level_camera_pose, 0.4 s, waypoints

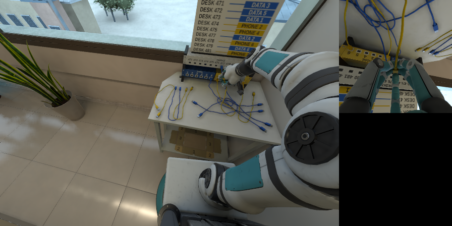R 325 427 546, -2 82 57, -71 -41 57, 17, tips 0 -13 145, 13 -3 146, 8 11 146, -14 19 145, -12 -4 147. Base. Camera 616, 0 81 59, 100 0 0
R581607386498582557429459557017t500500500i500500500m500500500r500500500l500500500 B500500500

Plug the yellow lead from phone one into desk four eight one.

R605608393509578562446452569003t500511494i482505489m488484488r510486492l520507487
